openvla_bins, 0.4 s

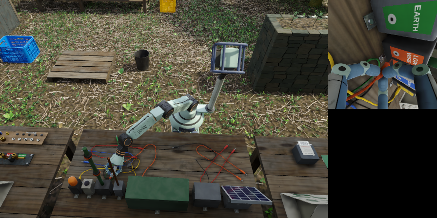R -340 431 1390, -38 93 5, -67 -23 -71, 8, tips 0 -13 132, 8 5 130, -11 8 132. Base. Camera 1359, 0 -67 -74

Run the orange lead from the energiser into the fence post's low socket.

128 131 128 128 128 128 0 128 127 128 129 128 127 128 129 128 128 128 128
